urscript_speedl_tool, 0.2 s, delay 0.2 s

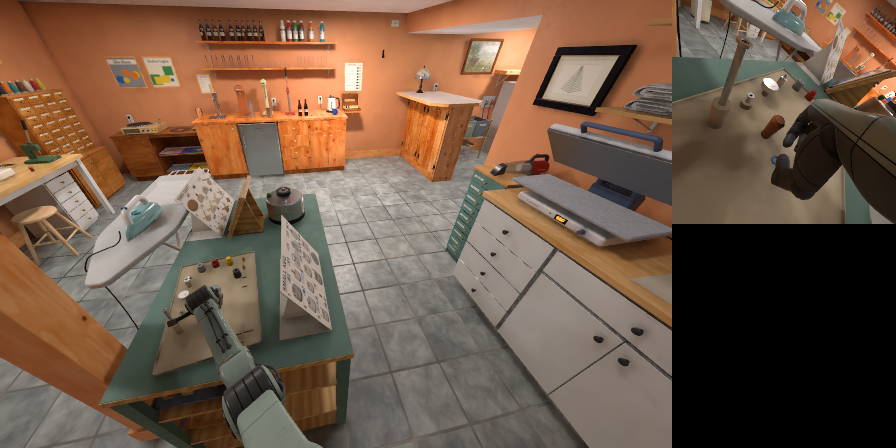R -476 802 522, -3 100 4, -50 -5 87, 5, tips 22 39 129, 24 74 130, 8 52 90, -13 48 80. Base. Head 57 36. Camera 830, 0 59 81, 100 0 0

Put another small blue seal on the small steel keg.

speedl(in_tool([-0.002, -0.012, 0.057, 0.00, 0.00, 0.00]), a=5)
rq_move(243)
set_thumb([0.000, 0.000, 0.000])
set_index([0.000, 0.000, 0.000])
set_middle([0.000, 0.000, 0.000])
set_ring([0.000, 0.000, 0.000])
set_base([0.000, 0.000, 0.00])
set_head([0.00, 0.00])
